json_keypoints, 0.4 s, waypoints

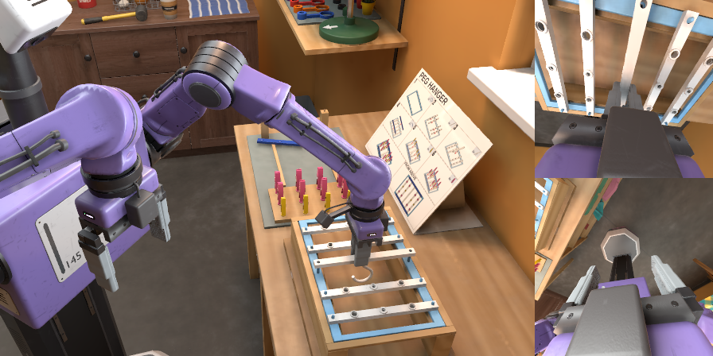R 346 -97 424, 0 0 -100, 0 -100 0, 94. L 529 315 140, 0 0 -100, 62 -78 0, 15. Base. Camera 752 -411 910, -42 68 -60, 86 51 -2
{"right": {"points": [345.6, -96.9, 544.2, 345.6, -39.9, 424.2, 345.6, -153.9, 424.2]}, "left": {"points": [528.4, 314.9, 260.3, 539.6, 301.3, 140.3, 517.9, 328.5, 140.3]}, "base": [0.0, 0.0, 0.000]}

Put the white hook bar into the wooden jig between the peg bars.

{"right": {"points": [345.7, -96.6, 543.9, 345.7, -39.6, 423.9, 345.7, -153.6, 423.9]}, "left": {"points": [528.8, 315.6, 244.5, 537.7, 304.2, 124.5, 520.0, 326.8, 124.5]}}
